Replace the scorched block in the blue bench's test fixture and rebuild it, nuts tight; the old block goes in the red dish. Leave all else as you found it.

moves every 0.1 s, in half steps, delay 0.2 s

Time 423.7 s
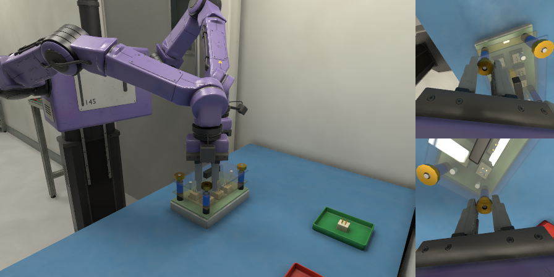C520 R501588402500600500599500513027e422510419 L509588447499600500544500410026e497478510

R500498500500382500500e489518477 L500500502500380500500
R500500502500382500500 L500500502502380500500
R500500500500380500500 L500500502502380500500
R500498500500380500500 L500500502500380500500
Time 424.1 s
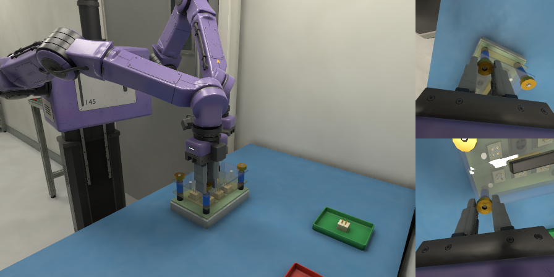C520 R501588402500600500562500579027e421512416 L509588447500600499594500467026e487475504

R500498500500380500500 L500500500500382500500
R500498500500388500500 L500500500500388500500
R500496500500424500500 L500496500502424500500
R498494500500464500500 L500494500
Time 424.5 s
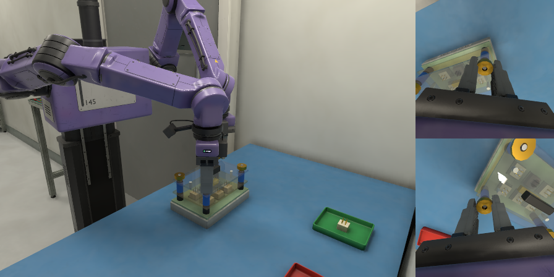C520 R501588402500600500489500599027e420515413 L509588447500600499591500542026e477474498

L500494500500492500500
hold
R500498500
hold
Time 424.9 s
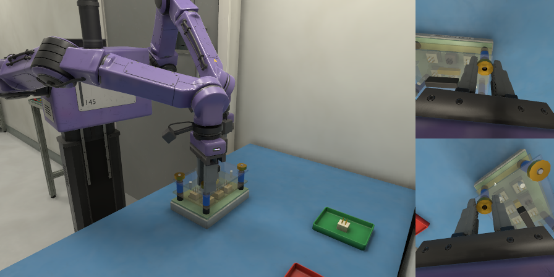C520 R501587402500600500457500590027e420516412 L509587447500600500571500570026e472474496

hold
R500486502 L500484500
R496472498500508500500 L502472504
R483466477500532500500e483480487 L512464525500498500500
R469472454500560500500e473478476 L527474548500494500500
